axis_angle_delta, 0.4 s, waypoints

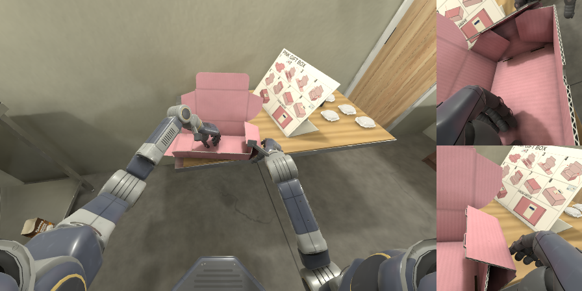R 538 -170 831, 41 28 -87, 81 -56 20, 82, tips 15 -1 125, 21 97 125, 4 95 125, -12 96 122, -27 95 107. L 619 32 789, 0 0 -100, -45 89 0, 19, tips 16 -30 123, 21 -63 124, 4 -65 125, -12 -68 122, -27 -70 109. Base. Head 0 49. Camera 108 0 1366, 66 0 -75, 0 -100 0

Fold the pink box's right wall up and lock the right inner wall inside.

right position: 1.6 1.3 0.1; rotation: -0.05 0.25 -0.97 7.6; gripper: 8.1; thumb: 0.0 0.0 0.0; index: 0.0 -0.2 0.0; middle: 0.0 0.0 0.0; ring: 0.0 0.0 0.0; little: -0.1 0.2 -0.1
left position: -0.1 -0.1 -1.0; rotation: -0.45 0.87 -0.22 0.2; gripper: 1.9; thumb: -0.1 -0.1 0.0; index: 0.0 -0.1 0.0; middle: 0.0 -0.1 0.0; ring: 0.0 0.0 0.0; little: 0.0 0.0 0.0
base: 0.0 0.0 0.0
